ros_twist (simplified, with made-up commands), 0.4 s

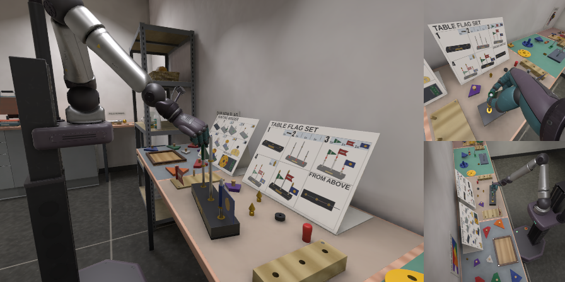R 381 -412 199, 46 21 -86, 41 -91 0, 5, tips 16 31 124, 17 56 126, 7 45 62, -10 43 56, -22 42 51. Base. Camera -15 -1025 353, 57 80 -19, 82 -58 0

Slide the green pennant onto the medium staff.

twist: {linear: {x: 0.000, y: 0.000, z: -0.029}, angular: {x: 0.00, y: 0.00, z: 0.00}}
gripper: {position: 0.000}
thumb: {thumb_x: 0.000, thumb_y: 0.000, thumb_z: 0.000}
index: {index_x: 0.000, index_y: 0.000, index_z: 0.000}
middle: {middle_x: 0.000, middle_y: 0.000, middle_z: 0.000}
ring: {ring_x: 0.000, ring_y: 0.000, ring_z: 0.000}
little: {little_x: 0.000, little_y: 0.000, little_z: 0.000}
cmd_vel: {linear: {x: 0.000, y: 0.000}, angular: {z: 0.000}}
